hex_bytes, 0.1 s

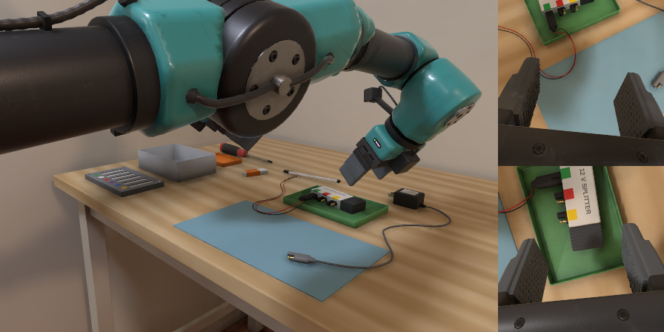R 211 192 676, -38 76 53, 82 2 57, 70. L -6 108 625, 72 64 27, 20 18 -96, 70. Camera 279, 0 26 96, 100 -1 0

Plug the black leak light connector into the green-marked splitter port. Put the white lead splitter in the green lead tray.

81B7FC76C80080080042980080080080080080041B
